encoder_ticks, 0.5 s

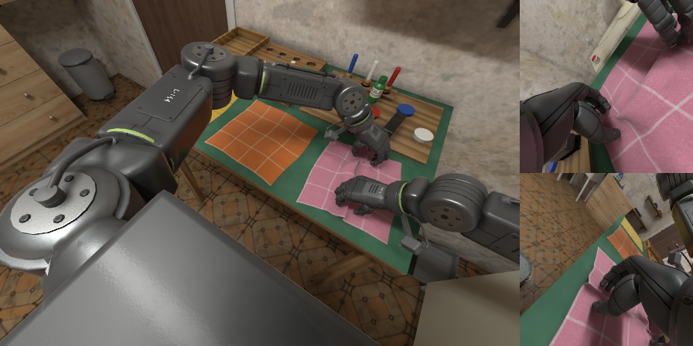R joints 84 44 -102 122 80 -37 -13, 395 -18 818, 11 8 -99, 0 100 8, 26, tips 12 14 105, 17 52 105, 3 52 105, -10 53 103, -23 55 92. L joints 84 27 -98 84 105 -39 -47, 561 -6 818, 21 -6 -98, 0 100 -6, 36, tips 12 -14 105, 17 -62 105, 4 -62 106, -11 -62 102, -24 -64 91. Torso joints 623. Base. Head 34 57. Camera 112 39 1279, 44 31 -84, 57 -82 0
3006,2549,885,3441,2958,1629,1901,26,12,14,105,17,52,105,3,52,105,-10,53,103,-23,55,92,3006,2358,928,2999,3247,1599,1511,36,12,-14,105,17,-62,105,4,-62,106,-11,-62,102,-24,-64,91,623,0,0,2048,2440,2699

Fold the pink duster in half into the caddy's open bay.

2994,2543,881,3429,2952,1636,1895,26,13,13,105,18,52,106,3,52,105,-10,53,103,-23,55,92,2991,2350,931,2979,3249,1601,1495,36,12,-14,105,17,-62,105,4,-62,106,-11,-62,102,-23,-64,91,623,0,0,2048,2439,2699
